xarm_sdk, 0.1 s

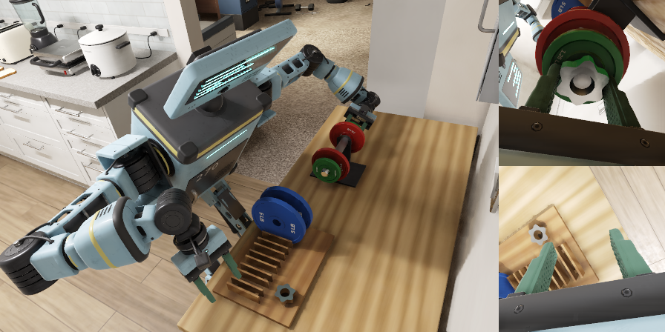R 463 -315 211, 35 7 -93, -12 -98 -12, 63. L 308 496 99, 20 -98 -1, 90 19 -40, 49. Base. Camera 875 -553 884, -59 52 -62, 73 67 -13
right.set_servo_cartesian([462.8, -315.1, 210.8, -172.6, -19.8, -9.6])
right.set_gripper_position(486)
left.set_servo_cartesian([308.4, 496.5, 98.8, -90.9, 66.6, -169.2])
left.set_gripper_position(379)
base.move(0.0, 0.0, 0.0)

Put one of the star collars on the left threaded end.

right.set_servo_cartesian([462.8, -315.2, 210.5, -172.6, -19.8, -9.7])
left.set_servo_cartesian([309.6, 495.7, 98.8, -257.2, 86.2, 24.2])
left.set_gripper_position(305)
base.move(0.0, 0.1, 0.0)
